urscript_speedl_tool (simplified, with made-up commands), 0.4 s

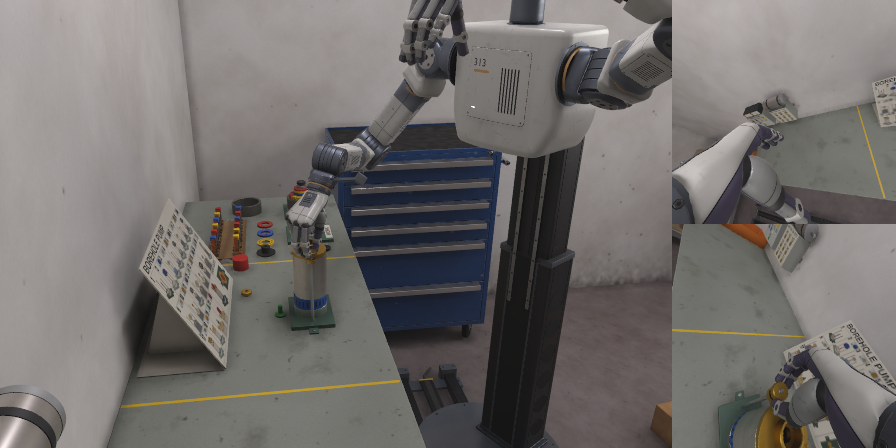R -66 580 1222, 0 100 0, -58 0 -81, 20, tips 14 30 124, 24 65 125, 7 64 125, -9 41 58, -21 41 53. L 147 92 872, 0 100 0, 79 0 61, 96, tips 15 12 123, 21 -106 124, 4 -106 125, -13 -107 122, -28 -104 102. Base. Camera 1589, 0 39 92, 100 1 0

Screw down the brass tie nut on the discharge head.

right: speedl(in_tool([-0.003, -0.001, -0.001, 0.00, 0.01, 1.95]), a=5)
right: rq_move(243)
right: set_thumb([0.003, 0.002, -0.001])
right: set_index([-0.002, -0.002, 0.000])
right: set_middle([-0.002, 0.002, 0.003])
right: set_ring([-0.002, 0.002, -0.003])
right: set_little([-0.001, 0.003, -0.002])
left: speedl(in_tool([0.000, 0.000, 0.000, 0.00, 0.00, 0.00]), a=5)
left: rq_move(0)
left: set_thumb([0.000, 0.000, 0.000])
left: set_index([0.000, 0.000, 0.000])
left: set_middle([0.000, 0.000, 0.000])
left: set_ring([0.000, 0.000, 0.000])
left: set_little([0.000, 0.000, 0.000])
set_base([0.000, 0.000, 0.000])
